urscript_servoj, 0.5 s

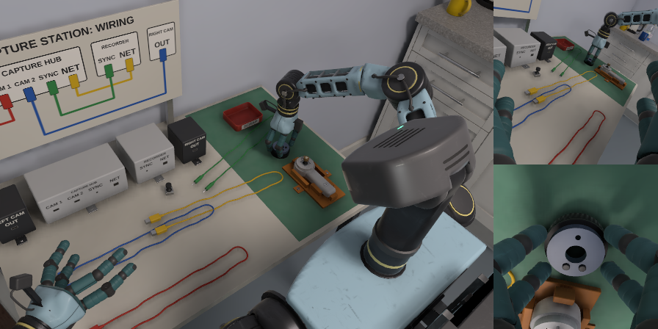R joints -64 146 35 75 -55 63 -84, 556 -300 30, -2 -1 -100, 27 -96 0, 45, tips 19 -31 131, 19 31 131, -19 31 131, -19 -31 131. L joints -2 26 52 119 -63 96 -111, 372 333 246, 51 -86 -7, -78 -49 39, 112, tips 19 66 131, 19 -66 131, -19 -66 131, -19 66 131. Torso joints 609. Base. Camera -46 394 897, 50 -47 -73, -61 -79 8
servoj([-1.1124, 2.5425, 0.6196, 1.3115, -0.9635, 1.0933, -1.4744]) # right
rq_move(151) # right
set_thumb([0.019, -0.031, 0.131]) # right
set_index([0.019, 0.031, 0.131]) # right
set_middle([-0.019, 0.031, 0.131]) # right
set_ring([-0.019, -0.031, 0.131]) # right
servoj([-0.0358, 0.4602, 0.9099, 2.0735, -1.1066, 1.6838, -1.9450]) # left
rq_move(0) # left
set_thumb([0.019, 0.066, 0.131]) # left
set_index([0.019, -0.066, 0.131]) # left
set_middle([-0.019, -0.066, 0.131]) # left
set_ring([-0.019, 0.066, 0.131]) # left
set_torso([0.609])
set_base([0.000, 0.000, 0.0000])

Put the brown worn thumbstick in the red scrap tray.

servoj([-0.8075, 2.3324, 0.5632, 1.6432, -1.0630, 1.0261, -1.4325]) # right
rq_move(191) # right
set_thumb([0.019, -0.023, 0.131]) # right
set_index([0.019, 0.021, 0.130]) # right
set_middle([-0.019, 0.021, 0.130]) # right
set_ring([-0.019, -0.021, 0.131]) # right
servoj([-0.0362, 0.4599, 0.9105, 2.0750, -1.1062, 1.6837, -1.9442]) # left
set_base([0.000, 0.000, -0.0004])
